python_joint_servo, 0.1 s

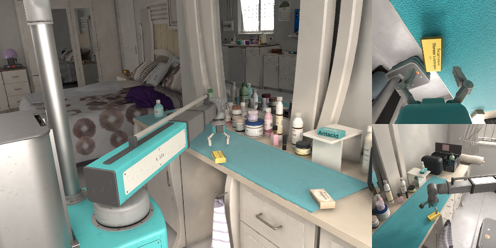R joints -35 151 129 0 -90 -31, 674 436 78, 0 0 -100, 91 -41 0, 70. Torso joints 543. Camera -170 -754 625, 47 83 -29, 86 -51 -6
arm.servo_j([-0.610, 0.151, 0.129, 0.000, -1.569, -0.543])
arm.gripper.move(0.070)
torso.move(0.543)

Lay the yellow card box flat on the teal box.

arm.servo_j([-0.609, 0.151, 0.129, 0.000, -1.569, -0.544])
torso.move(0.516)
